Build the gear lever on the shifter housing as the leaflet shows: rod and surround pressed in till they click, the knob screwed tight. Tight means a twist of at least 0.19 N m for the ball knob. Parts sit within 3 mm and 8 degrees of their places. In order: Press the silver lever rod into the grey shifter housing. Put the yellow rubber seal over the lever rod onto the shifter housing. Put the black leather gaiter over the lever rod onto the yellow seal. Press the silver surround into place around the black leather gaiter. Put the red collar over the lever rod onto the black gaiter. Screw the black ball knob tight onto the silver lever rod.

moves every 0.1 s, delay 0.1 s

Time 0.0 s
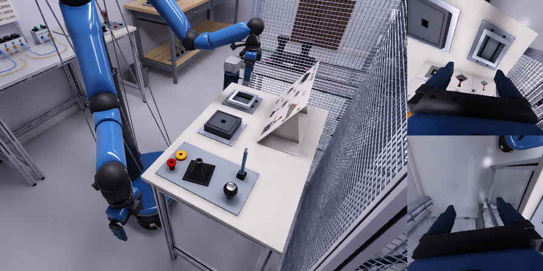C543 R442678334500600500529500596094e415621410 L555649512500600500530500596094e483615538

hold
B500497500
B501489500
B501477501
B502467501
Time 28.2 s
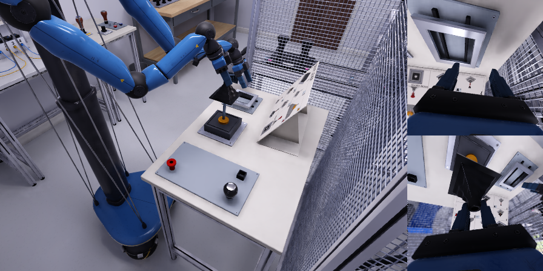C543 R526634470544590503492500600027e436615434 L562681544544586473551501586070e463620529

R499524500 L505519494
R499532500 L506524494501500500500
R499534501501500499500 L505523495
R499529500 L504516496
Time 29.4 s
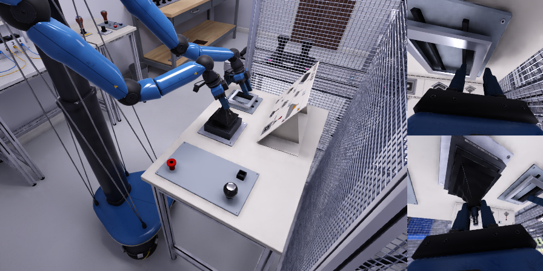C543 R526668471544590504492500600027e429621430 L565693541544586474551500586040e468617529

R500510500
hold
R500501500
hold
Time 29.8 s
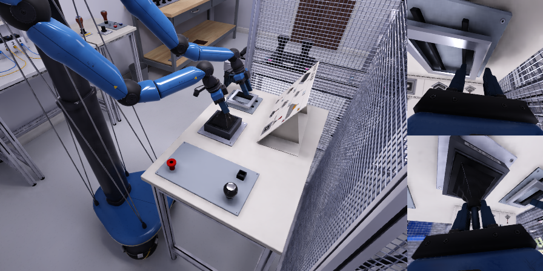C543 R526671471544589504492499600027e429621430 L565693541544586474551500586040e468617529

hold
R500500500500500501535 L500500500500500500470
hold
hold
hold
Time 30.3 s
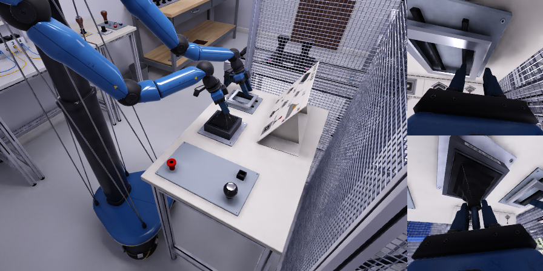C543 R526671471544590504492499600045e430621430 L565693541544586474551500586029e468617529

hold
hold
R492500499 L499492499
R478500496 L499480498
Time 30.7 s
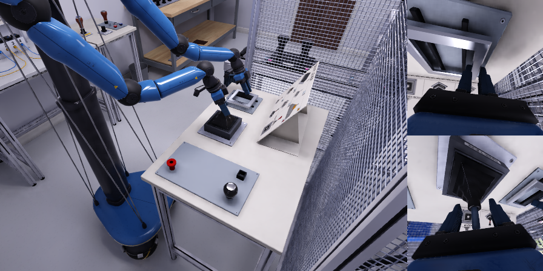C543 R525671471544590504492499600062e430621430 L565693541544586474551500586019e468617529

R465501489500499500500 L496468492
R456502480 L489461482
R455504471499498501500 L484459473
R459505462499498502500 L482462467
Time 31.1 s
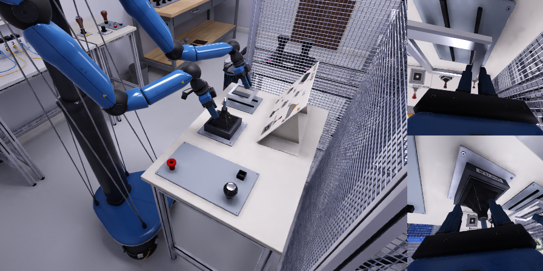C543 R507672463543590504490500600062e413630421 L561676534544586474551499586019e459624524

R464506457500498502500 L482465465
R468508456500498502500 L482466465499500500500
R469508455499498503500 L482466465
R468507456499497503500 L482466465
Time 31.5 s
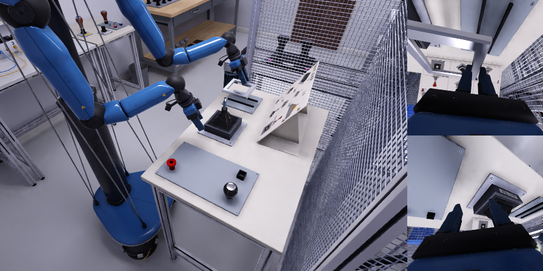C543 R492675443540591506487499599062e396634410 L553661519545586474551499586019e451628517

R468507456499497502500 L481467464
R468507455499498502500 L479469462
R468507455499498502500 L478474459
R468507455499498502500 L477481457
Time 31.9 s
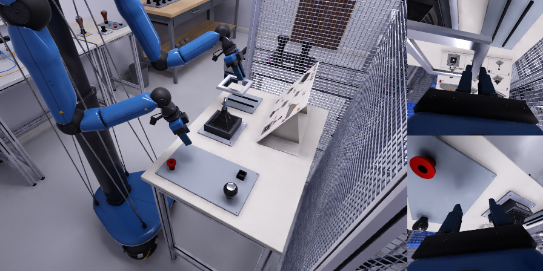C543 R478678424537593507483500599062e379634405 L544648502545586474551499586019e445630512

R470506457499498502500 L477490456
R472506461499498502500 L476501455
R478505470499499502500 L480517463
R488503482 L488534478
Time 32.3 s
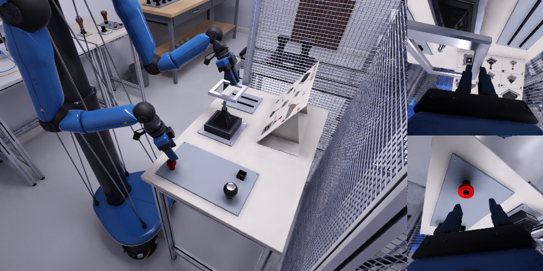C543 R466680407534594507480500598062e367632408 L534648484545586474551499586019e437633508

R495501492 L495546490
L499551497
L500546500
L500535501
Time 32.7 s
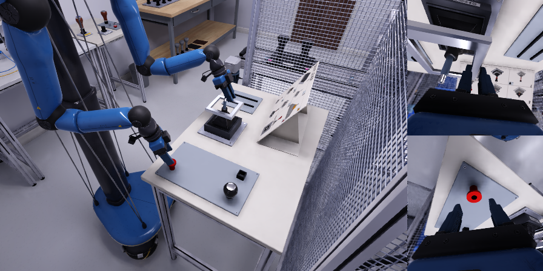C543 R465681405534594507480500598062e366632409 L533669481544586474551500586019e429634509

R500500500500499500500 L499522500
L499510500
R499500500500500500500
hold
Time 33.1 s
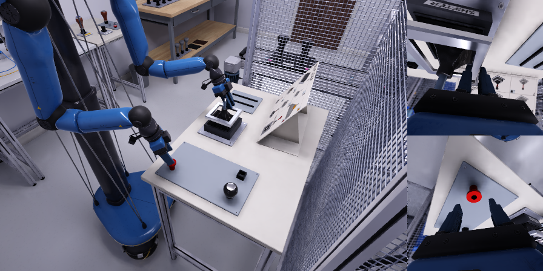C543 R465681405534594507480500598062e366632409 L533675481544586474551500586019e428634509

hold
hold
L500507500502500499500
L500513499503500499500
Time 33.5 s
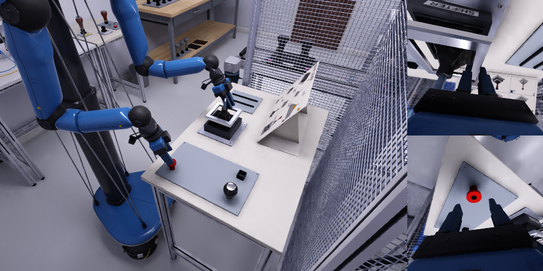C543 R465681405534594507480500598062e366632409 L533675482545586474551499586019e428634509

L499514499503500499500
L499511500502500499500
L499510500501500499500
L500507500
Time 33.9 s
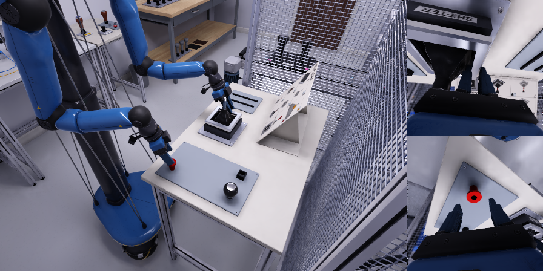C543 R465681405534594507480500598062e366632409 L533682481546586478551495586019e427634509

L499504501
hold
L500500500
hold
hold
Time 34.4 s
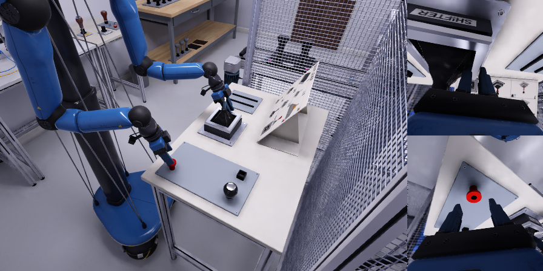C543 R465681405534594507480500598062e366632409 L533683481546586478551495586019e427634509

hold
L500499499500499500500
hold
hold
hold
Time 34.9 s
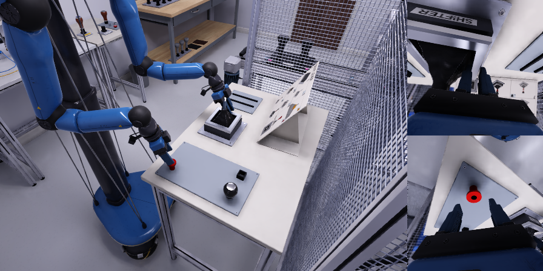C543 R465681405534594507480500598062e366632409 L533683481546586478550495586019e427634509

R503509500 L500500500500500500514
R505519500 L501500501500500500506
R506522500
R505521500
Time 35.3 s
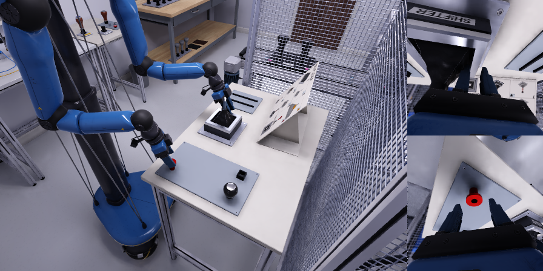C543 R467687405534594507480500598062e367632409 L533683482547586479550494586032e427634509

R503515500
R501508499 L499499498
L500497500499500501500
L501495502498501501500
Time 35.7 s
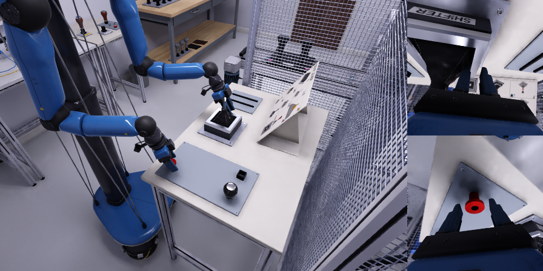C543 R468692405534594507480500598062e368633409 L533682482546586478550495586025e427634509

L502496504497501501500
L503500505496500502500
L502505503
L501509501
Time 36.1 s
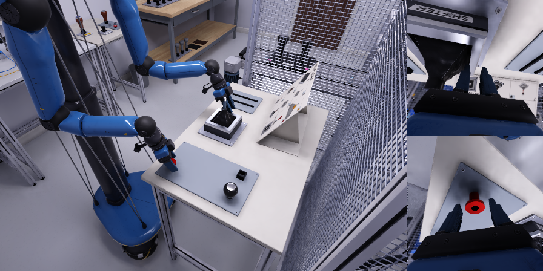C543 R468692405534594507480500598062e368633409 L534682483544586474551500586025e429634509

L500511500
L500513500500500500500
R501501500500500501500
R503501501
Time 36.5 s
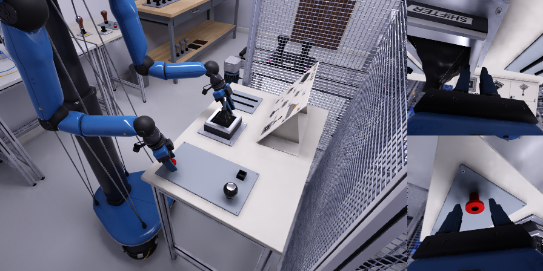C543 R467692405534594507480500598062e368633409 L534683483546585473551500586025e429634509

L500509500
L500505500
L500503500
L500502500
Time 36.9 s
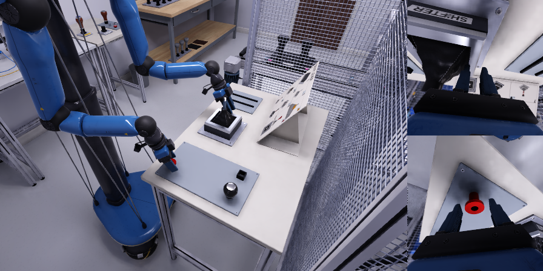C543 R468692405533594507480500598062e369633409 L534683483544586473551501586025e429634509

hold
hold
R500500500500500500467 L501502500500500500535
hold
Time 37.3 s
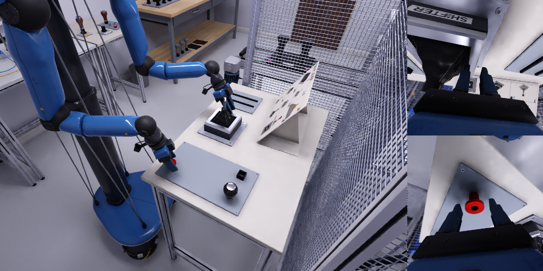C543 R467692405533594507480500598062e369633409 L534683483544586473551500586025e429634509

hold
hold
hold
hold
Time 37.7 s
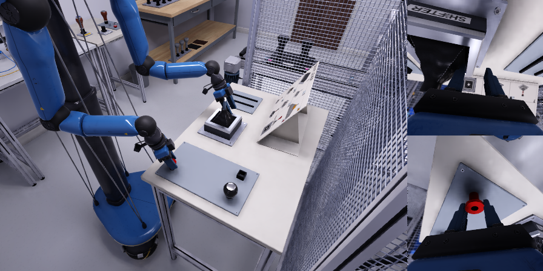C543 R468692406533594507480500598038e369633409 L535683485545585474550499586056e429634509

hold
hold
R500493498 L497496496
R501480500 L500485501500501501500
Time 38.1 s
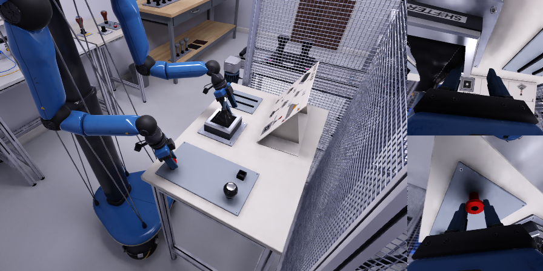C543 R468692406533594507480500598038e369633409 L535683485545585474551499586058e429634509

R507470507500498500500 L502476513499502501500
R516467518500496500500 L502475531499503500500
R524468529500495500500 L500482544499503500500
R529472535500494500500 L499490550500503501500
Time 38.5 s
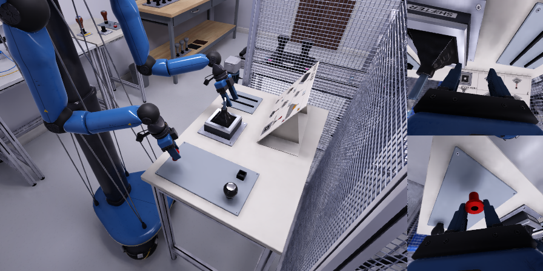C543 R474677412533594508475500597038e376634407 L535673496544585472554500584060e431634511

R531476536500494500500 L499494552500503501500
R531477535501494500500 L498494550500503500500
R530476534501493500500 L497494543500502500500
R529476534501493500500 L497495532
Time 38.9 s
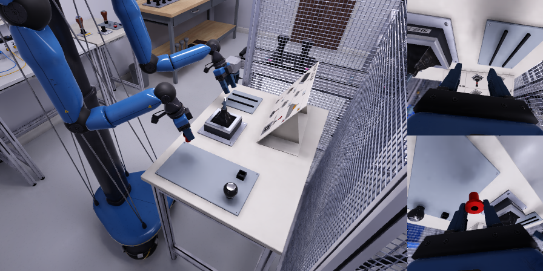C543 R488667429532594511466500594038e393634408 L535671518542586470557501582060e434633515

R529475534500494500500 L498496519501501500500
R530475535500494500500 L499498508
R530476535500493500500
R531476535500493500500
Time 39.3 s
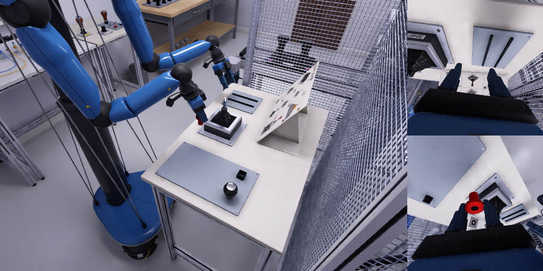C543 R501656444530594514457500590038e412631414 L534670523542586470558500581060e435633516

R531476535501494500500
R530477535501494500500
R530480536500494499500
R531485537500493499500
